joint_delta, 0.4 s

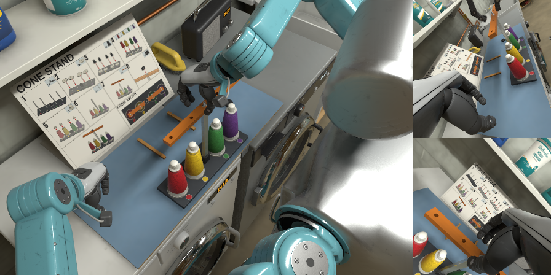R joints 126 10 -93 113 79 -89 100, 416 27 279, 2 -2 -100, 100 4 2, 37, tips 15 21 124, 21 73 126, 4 73 125. L joints 118 79 -103 111 111 -61 -26, 443 312 214, 0 0 -100, -57 82 0, 15, tips 15 -26 125, 15 -68 125, 6 -43 74. Torso joints 310. Base. Camera 64 435 859, 38 -47 -79, -78 -62 0

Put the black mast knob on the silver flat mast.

R483676540549514569260501t500499500i500500500m500499500 L500500500500500500500501t500500500i500501500m500500500 B500500500
